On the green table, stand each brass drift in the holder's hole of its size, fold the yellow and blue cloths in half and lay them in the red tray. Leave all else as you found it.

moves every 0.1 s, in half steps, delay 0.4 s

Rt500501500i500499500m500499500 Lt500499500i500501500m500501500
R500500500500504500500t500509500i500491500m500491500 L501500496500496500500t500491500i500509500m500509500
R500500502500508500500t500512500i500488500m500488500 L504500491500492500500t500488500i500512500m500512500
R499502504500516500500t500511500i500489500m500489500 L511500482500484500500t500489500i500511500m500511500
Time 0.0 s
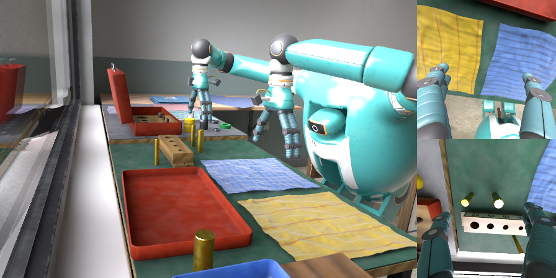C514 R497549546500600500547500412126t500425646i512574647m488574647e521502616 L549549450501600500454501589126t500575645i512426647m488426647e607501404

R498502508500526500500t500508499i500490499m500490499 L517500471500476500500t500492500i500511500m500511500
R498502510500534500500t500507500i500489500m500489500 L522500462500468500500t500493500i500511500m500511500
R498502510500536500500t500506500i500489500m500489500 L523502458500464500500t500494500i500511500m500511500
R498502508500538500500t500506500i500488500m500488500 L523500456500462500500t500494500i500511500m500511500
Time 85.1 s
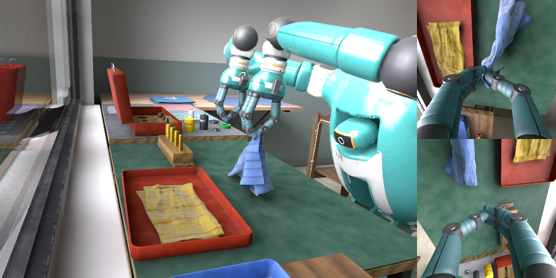C514 R520540489484599495405484472000t500495643i512503645m488502645e531497565 L536540440484599495595517528000t500506643i512493645m488493645e584496380

hold
hold
hold
Rt500500501i500499500
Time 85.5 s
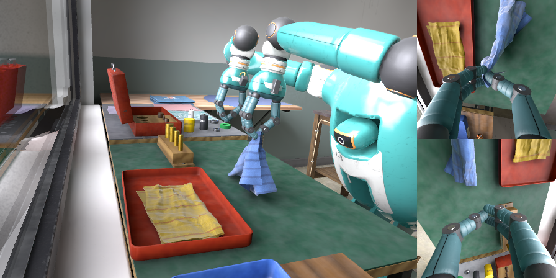C514 R520540489484599495405484472000t500494643i512503646m488504646e531497565 L536540440484599495595517528000t500506643i512493645m488493645e584496380

hold
Rt500504499i500497499m500497499
Rt500501500i500499500m500499500
Rt500501500i500499499
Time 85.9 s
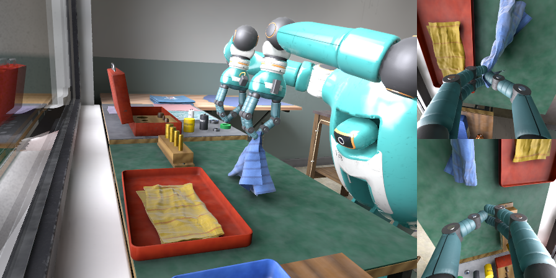C514 R520540489484599495405484472000t500493644i512504646m488504646e531497565 L536540439484599495595517528000t500506643i512493645m488493645e584496380

hold
R503506497496502499500t500495500i500505500m500505500
R507514496495504497500t500485501i500515501m500515501
R514528493489506493500t500482501i500516500m500521500
R519538488486508490500t500483501i500519500m500519500
R524544487484510490500m500512500
R524546487482510489500
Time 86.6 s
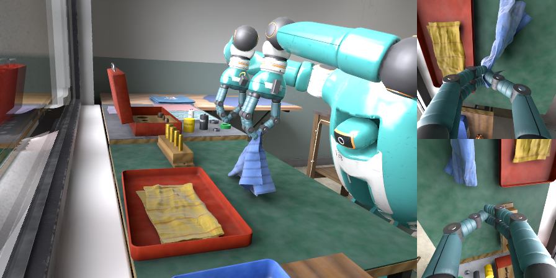C514 R520541489485599494405484473000t500494644i512504646m488504646e531497566 L536540439484599495595517528000t500506643i512493645m488493645e585496380

R524548487481510487500
R524548487482510487500t500499500
R524546485482510487500
R524544485482510487500
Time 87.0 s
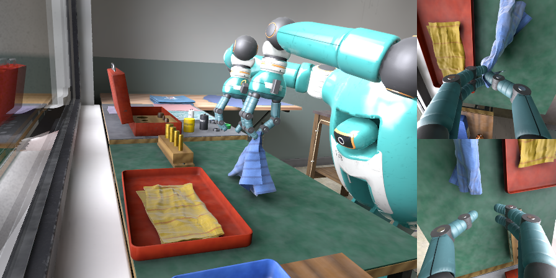C514 R524548487490599486403487480033t500474646i512523646m488525646e532501569 L535540440484599495595517528000t500506643i512493645m488493645e585496380

R519542488486508488500
R515534491490506491500
R508522492
R503512497
